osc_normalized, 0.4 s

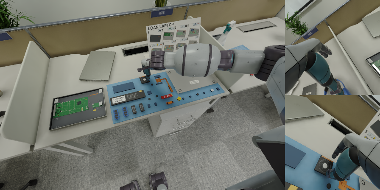R 707 -203 811, 0 0 -100, 100 -1 0, 26, tips 21 26 153, 22 90 155, 9 54 93. L 642 580 1022, 0 0 -100, -100 0 0, 119, tips 21 13 152, 30 -130 154, 6 -130 154. Base. Head -17 58. Camera 181 -20 1430, 51 -15 -85, -29 -96 0

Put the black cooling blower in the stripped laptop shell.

[-0.005, 0.041, -0.021, 0.000, 0.000, 0.000, 0.56, 0.000, 0.000, 0.000, 0.000, 0.000, 0.000, 0.000, 0.000, 0.000, 0.000, 0.000, 0.000, 0.000, 0.000, 0.000, -1.00, 0.000, 0.000, 0.000, 0.000, 0.000, 0.000, 0.000, 0.000, 0.000, 0.000, 0.000, 0.000, 0.000, 0.000]
